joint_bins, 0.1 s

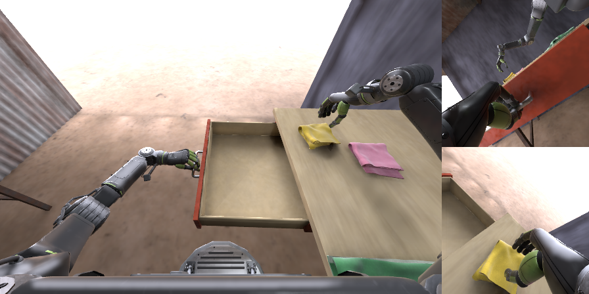R joints 66 65 -48 87 74 -73 8, 554 -410 921, 0 0 -100, 99 16 0, 44, tips 15 17 124, 21 77 125, 4 76 126, -13 77 121, -28 79 110. L joints 36 31 -43 57 132 -77 -104, 474 109 701, -2 -71 -70, 2 70 -71, 0, tips 16 -43 123, 24 -51 126, 5 -45 123, -12 -47 122, -28 -55 109. Torso joints 311. Base. Head 0 49. Camera 101 -1 1277, 66 0 -75, 0 -100 0

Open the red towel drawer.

128 128 128 128 128 128 128 117 128 128 128 128 128 128 128 128 128 128 128 128 128 128 128 128 127 128 129 128 129 128 0 128 128 128 128 128 128 128 128 128 128 128 128 128 128 128 128 128 128 128 128 128
